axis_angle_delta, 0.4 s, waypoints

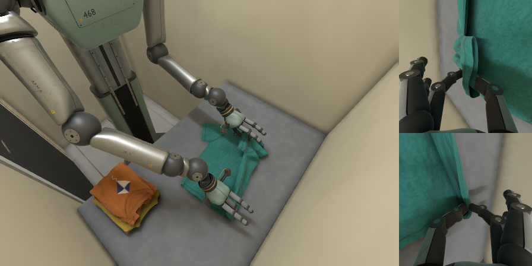R 714 -76 35, 60 11 -79, 78 10 61, 0, tips 0 -4 145, 23 78 145, 0 13 146, -23 84 143. L 590 210 67, 73 9 -67, -67 -8 -74, 0, tips 0 8 146, 23 -78 145, 0 -9 149, -23 -78 145. Base. Camera 757 -273 785, -39 41 -82, 74 67 -2

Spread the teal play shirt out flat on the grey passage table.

right position: -0.8 0.1 -0.4; thumb: 0.0 1.2 -0.7; index: 0.0 0.0 0.0; middle: 0.0 -1.8 -0.9; ring: 0.0 0.4 -0.3
left position: 0.0 -0.1 -1.7; rotation: -0.01 1.00 0.03 1.6; thumb: 0.0 -1.8 -0.9; index: 0.0 0.0 0.0; middle: 0.0 2.9 -1.6; ring: 0.0 0.0 0.0
base: 0.0 0.0 0.0
